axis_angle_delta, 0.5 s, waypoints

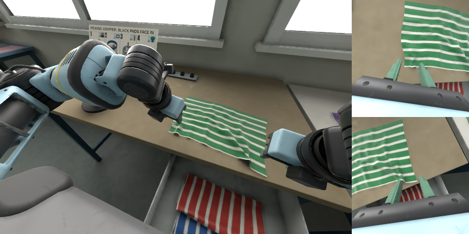R 438 -160 889, 43 -9 -90, -19 -98 1, 44. L 495 134 879, 43 -9 -90, -21 -98 0, 44. Base. Head 20 45. Camera 235 28 1160, 67 24 -71, 34 -94 0

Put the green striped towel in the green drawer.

right position: 4.1 -1.3 0.5; rotation: -0.33 0.07 0.94 31.5
left position: -0.2 -4.1 -0.7; rotation: 0.21 -0.25 0.94 4.0
